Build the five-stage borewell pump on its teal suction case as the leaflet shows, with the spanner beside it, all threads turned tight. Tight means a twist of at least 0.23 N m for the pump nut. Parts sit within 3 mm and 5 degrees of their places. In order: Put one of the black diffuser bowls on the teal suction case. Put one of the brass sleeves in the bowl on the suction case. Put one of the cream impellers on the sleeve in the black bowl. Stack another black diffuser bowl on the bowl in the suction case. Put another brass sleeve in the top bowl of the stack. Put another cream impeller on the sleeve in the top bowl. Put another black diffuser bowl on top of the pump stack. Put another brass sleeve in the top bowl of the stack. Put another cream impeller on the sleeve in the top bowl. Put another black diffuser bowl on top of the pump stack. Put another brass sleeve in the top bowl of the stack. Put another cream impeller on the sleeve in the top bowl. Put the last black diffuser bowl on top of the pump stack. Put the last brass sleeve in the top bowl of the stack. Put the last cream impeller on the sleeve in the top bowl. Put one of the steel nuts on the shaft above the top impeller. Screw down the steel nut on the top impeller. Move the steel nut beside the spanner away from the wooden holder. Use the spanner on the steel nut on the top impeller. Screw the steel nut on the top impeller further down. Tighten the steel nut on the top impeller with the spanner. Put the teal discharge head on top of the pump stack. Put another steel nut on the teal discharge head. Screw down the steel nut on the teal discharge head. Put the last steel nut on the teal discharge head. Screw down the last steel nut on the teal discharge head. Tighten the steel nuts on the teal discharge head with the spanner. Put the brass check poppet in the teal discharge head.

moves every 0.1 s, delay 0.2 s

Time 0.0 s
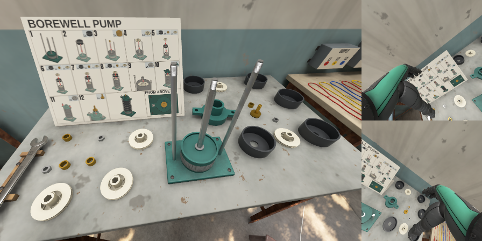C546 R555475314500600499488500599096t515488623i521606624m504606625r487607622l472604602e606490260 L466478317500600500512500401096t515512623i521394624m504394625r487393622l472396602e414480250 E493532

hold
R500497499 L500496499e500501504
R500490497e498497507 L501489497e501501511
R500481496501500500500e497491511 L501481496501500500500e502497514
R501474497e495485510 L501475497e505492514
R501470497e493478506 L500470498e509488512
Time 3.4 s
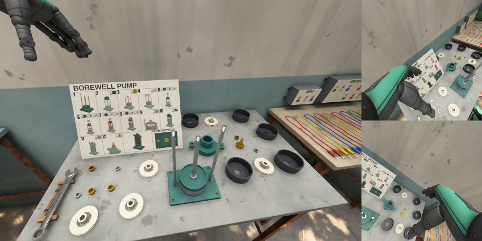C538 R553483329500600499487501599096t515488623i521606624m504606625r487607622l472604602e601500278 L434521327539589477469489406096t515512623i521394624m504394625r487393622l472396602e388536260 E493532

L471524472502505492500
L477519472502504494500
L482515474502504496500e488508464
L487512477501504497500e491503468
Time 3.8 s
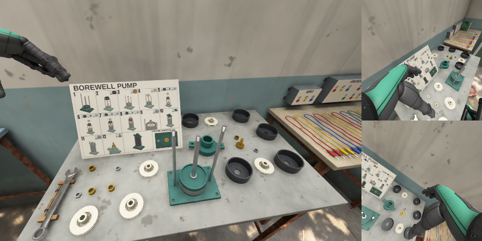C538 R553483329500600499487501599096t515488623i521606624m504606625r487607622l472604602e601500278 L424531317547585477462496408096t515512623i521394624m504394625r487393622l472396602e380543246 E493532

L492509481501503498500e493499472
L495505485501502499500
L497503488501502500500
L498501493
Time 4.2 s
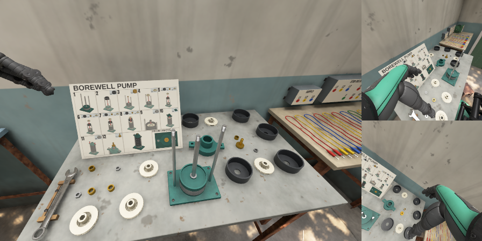C538 R553482329500600499487501599096t515488623i521606624m504606625r487607622l472604602e601500278 L419535308549584477457500410096t515512623i521394624m504394625r487393622l472396602e375544230 E493532

L500501497
hold
L500500500
hold
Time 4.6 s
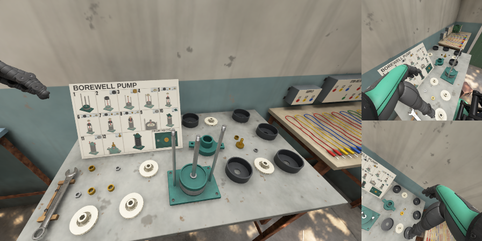C538 R553482329500600499487501599096t515488623i521606624m504606625r487607622l472604602e601500278 L419536306549584476456500410096t515512623i521394624m504394625r487393622l472396602e375543227 E493532

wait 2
R498501500500499501500
R495502500499498503500
R493504499498496504500
R490505498497495506500
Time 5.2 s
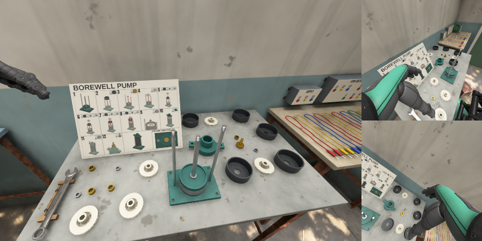C538 R552483329499600499486501599096t515488623i521606624m504606625r487607622l472604602e601500278 L419536306549584476456500410096t515512623i521394624m504394625r487393622l472396602e375543227 E493532

R486506497496493508500e504505500
R483507496495492510500e504505500
R481507494495491511500e505507500
R479508492493490513500e505510502
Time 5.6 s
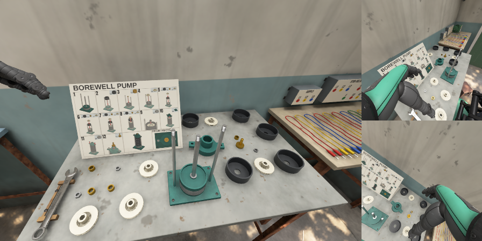C538 R547485328490599494478504598096t515488623i521606624m504606625r487607622l472604602e602502279 L419536306549584476456500410096t515512623i521394624m504394625r487393622l472396602e375543227 E493532

R477506490492490516500e505510502
R475504487490489518500e506510501
R474502483488489520500
R475498480486489522500
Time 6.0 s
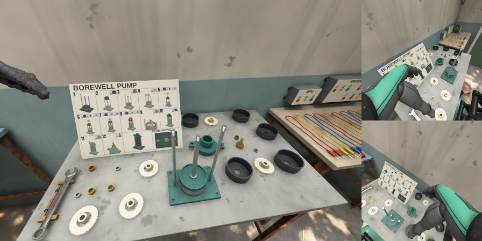C538 R536488323470593479462508592096t515488623i521606624m504606625r487607622l472604602e604506279 L419536306549584476456500410096t515512623i521394624m504394625r487393622l472396602e375543227 E493532

R476494477484489523500e507515501
R478488475482488525500e508514499
R482483473479489527500e509516499
R486477473476490528500e509517499
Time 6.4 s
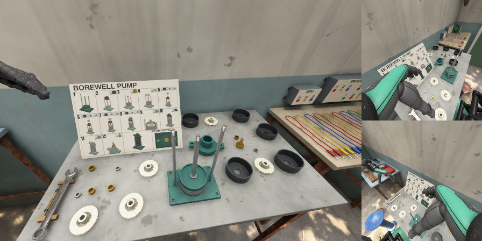C538 R525485313449573455444512582096t515488623i521606624m504606625r487607622l472604602e607512280 L419536306549584476456500410096t515512623i521394624m504394625r487393622l472396602e375543227 E493532

R492471475473490528500e508517499
R498465478470490529500e508516498
R505460484467491529500e509516496
R513456491464491529500e510516494
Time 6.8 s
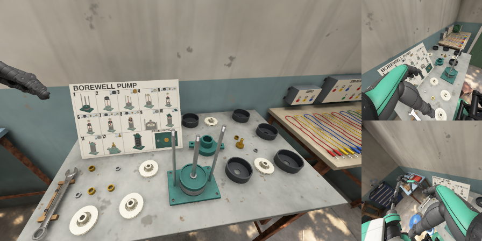C538 R521472302437528428428514568096t515488623i521606624m504606625r487607622l472604602e610518279 L419536306549584476456500410096t515512623i521394624m504394625r487393622l472396602e375543227 E493532

R521454499462491529500
R527455508459491528500
R533458519457491526500e510518492
R538463530455490525500e510515490
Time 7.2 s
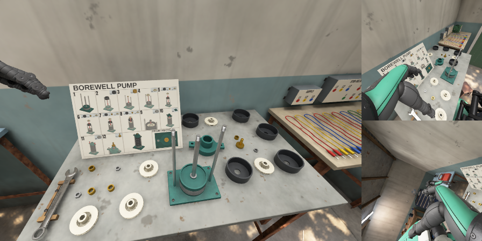C538 R528451300448464423415515551096t515488623i521606624m504606625r487607622l472604602e614525277 L419536306549584476456500410096t515512623i521394624m504394625r487393622l472396602e375543227 E493532

R541471540453490525500e510514489
R541481549451489524500e510513488
R540492556449488522500e509512488
R537504561448487521500
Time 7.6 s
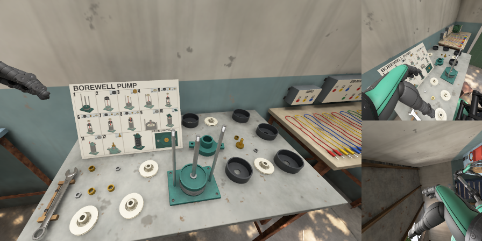C538 R545437317478411460405510530096t515488623i521606624m504606625r487607622l472604602e618531273 L419536306549584476456500410096t515512623i521394624m504394625r487393622l472396602e375543227 E493532

R532518565445485519500
R524533566441483518500
R515547563438481517500
R506559555438481517500
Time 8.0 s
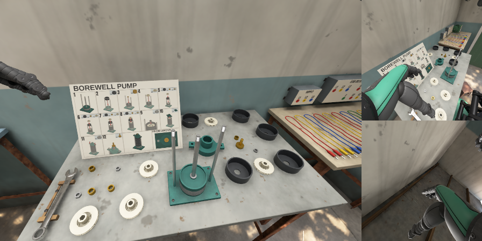C538 R558441342503403524400499509096t515488623i521606624m504606625r487607622l472604602e620534270 L419536306549584476456500410096t515512623i521394624m504394625r487393622l472396602e375543227 E493532

R500565544440481516500
R496568532442482516500e502507496
R496567521444484517500e501506498
R497567511445486518500e500507500
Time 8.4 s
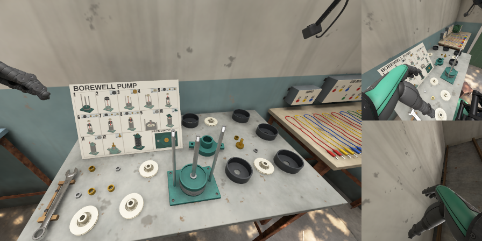C538 R560468366504456590403476493096t515488623i521606624m504606625r487607622l472604602e622537266 L419536306549584476456500410096t515512623i521394624m504394625r487393622l472396602e375543227 E493532

R498564501447489518500e501506498
R498561492448492518500e501506498
R499556484450494517500e500506499
R500551478451495516500e499507501 L500500499
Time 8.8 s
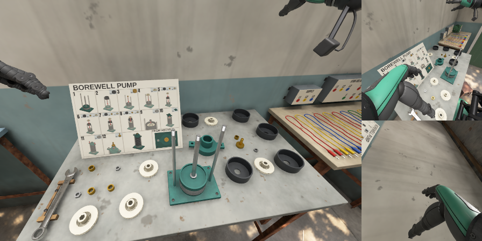C538 R558497369488529595413450505096t515488623i521606624m504606625r487607622l472604602e623540265 L419536306549584476456500410096t515512623i521394624m504394625r487393622l472396602e375543227 E493532

R501544473453497514500e499506501
R501539470456498512500e499506501
R502533468459499510500e500505499
R503527467462500508500e500504499
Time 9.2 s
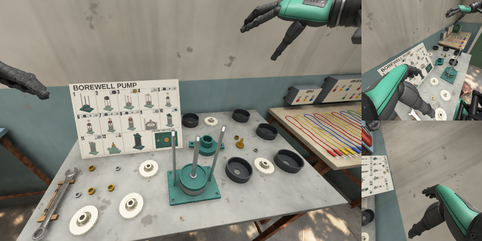C538 R558519358472578556424446536096t515488623i521606624m504606625r487607622l472604602e623542264 L419536306549584476456500410096t515512623i521394624m504394625r487393622l472396602e375543227 E493532

R504522467464500505500e499504501
R505518468467500504500e499504501
R506514471471500503500e499504501
R506512473474501502500e499504501
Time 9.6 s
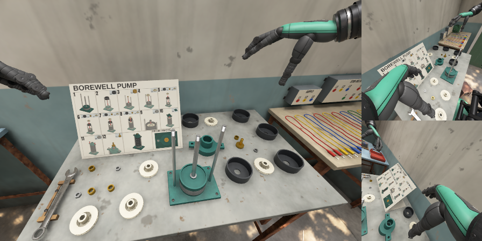C538 R558531343463592510429464561096t515488623i521606624m504606625r487607622l472604602e623544264 L419536306549584476456500410096t515512623i521394624m504394625r487393622l472396602e375543227 E493532

R506508476477501501500e499504501
R506506479481500500500e499502502
R505505482484500499500e499502502
R504503486487500499500e499501502
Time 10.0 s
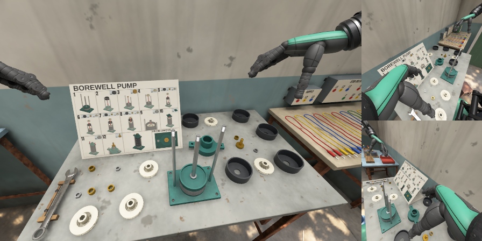C538 R561535331460589479431486571096t515488623i521606624m504606625r487607622l472604602e623546263 L419536306549584476456500410096t515512623i521394624m504394625r487393622l472396602e375543227 E493532

R504502489490500499500e499502501
R503501492494500500500
R502500496497500500500
hold
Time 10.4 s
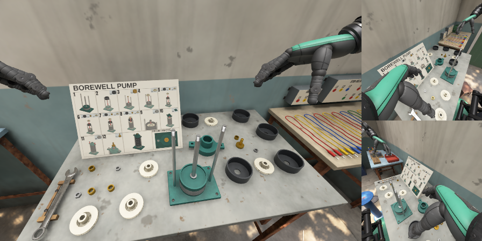C538 R563536325461585464431498572096t515488623i521606624m504606625r487607622l472604602e623546263 L419536306549584476456500410096t515512623i521394624m504394625r487393622l472396602e375543227 E493532

R500500500
hold
hold
B501499500
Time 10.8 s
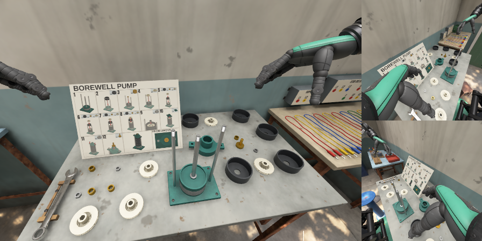C538 R563536324461584462431500572096t515488623i521606624m504606625r487607622l472604602e623546263 L419536306549584476456500410096t515512623i521394624m504394625r487393622l472396602e375543227 E493532

B507492502
B517482504
B528471508
R502502501499500500500 B536460516
R504502497 B536453521
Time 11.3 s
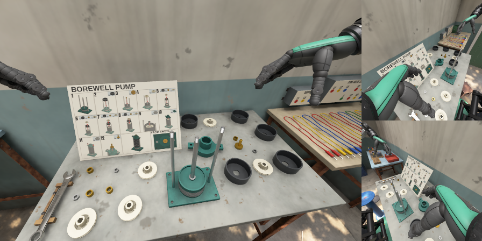C538 R563536324461584463431500572096t515488623i521606624m504606625r487607622l472604602e624547263 L419536306549584477456501410096t515512623i521394624m504394625r487393622l472396602e375543227 E493532

B529462511
B517478501
B507495497
hold
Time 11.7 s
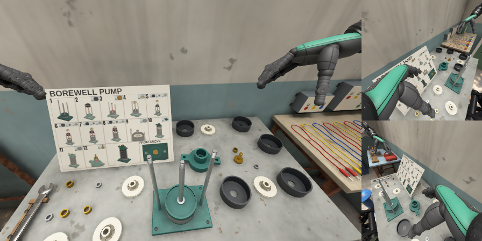C538 R563536322461584462431500572096t515488623i521606624m504606625r487607622l472604602e622545260 L419535304548584476456500410096t515512623i521394624m504394625r487393622l472396602e373541223 E493532

hold
hold
hold
hold
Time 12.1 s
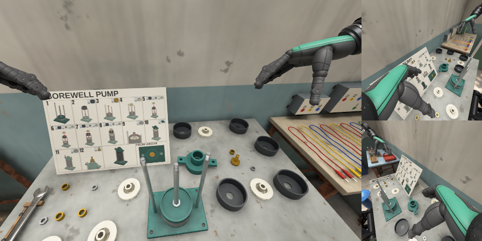C538 R563536324461584462431501572096t515488623i521606624m504606625r487607622l472604602e625546262 L419537306550583476456500410096t515512623i521394624m504394625r487393622l472396602e377543226 E493532

hold
hold
hold
hold
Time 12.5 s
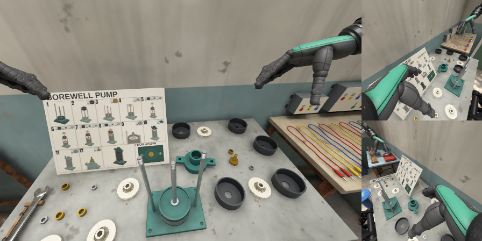C538 R563536324461584462431500572096t515488623i521606624m504606625r487607622l472604602e622547263 L419536306549584476456500410096t515512623i521394624m504394625r487393622l472396602e374543227 E493532

hold
E503506
E514525
E525546
